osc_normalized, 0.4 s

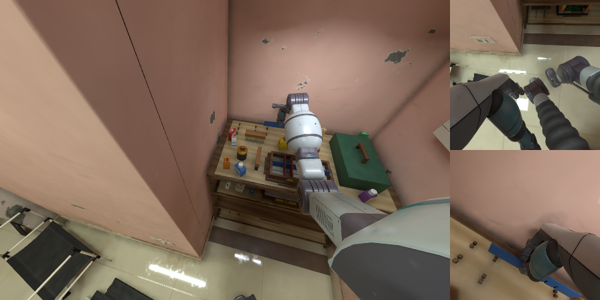R 787 -637 837, 0 0 -100, 82 -57 0, 0, tips 21 48 152, 33 66 155, 9 67 153. L 74 144 673, -78 -5 -63, -63 -3 78, 119, tips 21 14 152, 30 -130 154, 6 -130 154. Base. Camera 170 -28 1476, 62 -24 -75, -36 -93 0

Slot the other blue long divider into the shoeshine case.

[-0.251, 0.047, 0.259, -0.011, 0.033, 0.548, 1.00, 0.000, 0.000, 0.000, 0.000, 0.000, 0.000, 0.000, 0.000, 0.000, 0.000, 0.000, 0.000, 0.000, 0.000, 0.000, -1.00, 0.000, 0.000, 0.000, 0.000, 0.000, 0.000, 0.000, 0.000, 0.000, 0.000, 0.000, 0.000]
